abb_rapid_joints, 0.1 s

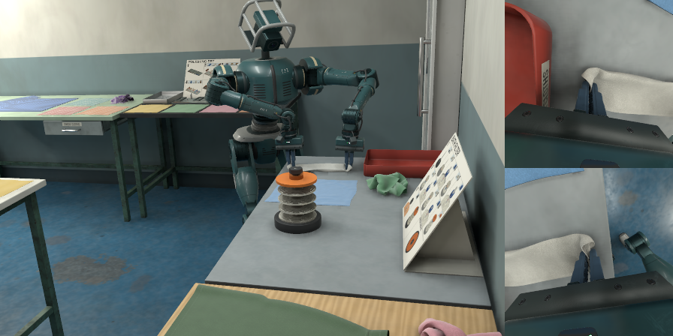R joints 95 17 -113 98 91 -66 110, 426 -22 18, 3 4 -100, -49 -87 -5, 6. L joints 92 31 -112 76 100 -69 12, 542 185 14, -2 -5 -100, -50 -87 5, 4. Torso joints 324. Base. Camera 2476 -671 712, -93 22 -31, 25 97 -6
T_ROB_R: MoveAbsJ [94.7,16.8,-112.8,97.8,90.6,-65.7,109.7], vmax, fine, tool0;
T_ROB_R: g_MoveTo 5.8;
T_ROB_L: MoveAbsJ [91.8,31.3,-111.6,75.7,100.0,-69.1,12.0], vmax, fine, tool0;
T_ROB_L: g_MoveTo 3.7;
Set_torso [323.7];
Set_base [0.0,0.0,0.0];

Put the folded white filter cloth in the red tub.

T_ROB_R: MoveAbsJ [95.6,17.1,-112.0,98.1,91.5,-66.7,109.4], vmax, fine, tool0;
T_ROB_R: g_MoveTo 4.8;
T_ROB_L: MoveAbsJ [92.5,31.0,-111.7,76.0,99.6,-69.9,12.6], vmax, fine, tool0;
T_ROB_L: g_MoveTo 4.1;
Set_base [0.0,-0.1,0.0];
